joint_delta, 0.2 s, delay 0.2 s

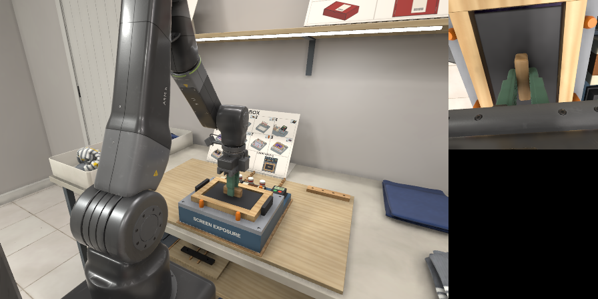R joints -5 27 110 0 43 -84, 422 -31 915, 0 0 -100, 100 0 0, 16. Torso joints 449. Base. Camera -158 -326 1286, 82 46 -34, 49 -87 0

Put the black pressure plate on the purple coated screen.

R500501500501499500515 B500500500
